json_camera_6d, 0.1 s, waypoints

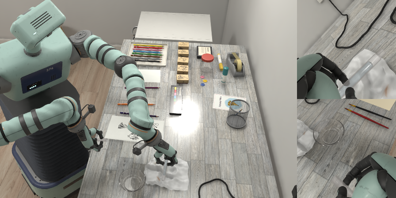R -168 152 1178, 55 14 82, 2 98 -19, 0, tips 15 29 91, 16 46 92, 5 38 53. L 63 240 1173, -2 78 63, -99 -11 10, 1, tips 15 -29 90, 15 -48 91, 5 -37 53. Camera 1004, 0 -74 -67
{"right": {"position": [-0.168, 0.152, 1.178], "rotation": [0.834, -0.124, -0.538, 0.024, 0.982, -0.189], "gripper": 0.000, "thumb": [0.015, 0.029, 0.091], "index": [0.016, 0.046, 0.092], "middle": [0.005, 0.038, 0.053]}, "left": {"position": [0.063, 0.240, 1.173], "rotation": [-0.150, 0.616, -0.773, -0.988, -0.111, 0.103], "gripper": 0.001, "thumb": [0.015, -0.029, 0.090], "index": [0.015, -0.048, 0.091], "middle": [0.005, -0.037, 0.053]}}

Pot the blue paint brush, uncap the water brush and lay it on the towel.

{"right": {"position": [-0.161, 0.164, 1.181], "rotation": [0.876, -0.190, -0.444, 0.052, 0.952, -0.303], "gripper": 0.000, "thumb": [0.018, 0.052, 0.074], "index": [0.021, 0.026, 0.074], "middle": [0.005, 0.038, 0.053]}, "left": {"position": [0.074, 0.257, 1.188], "rotation": [-0.155, 0.613, -0.775, -0.988, -0.109, 0.111], "gripper": 0.000, "thumb": [0.018, -0.050, 0.076], "index": [0.020, -0.027, 0.076], "middle": [0.005, -0.037, 0.053]}}
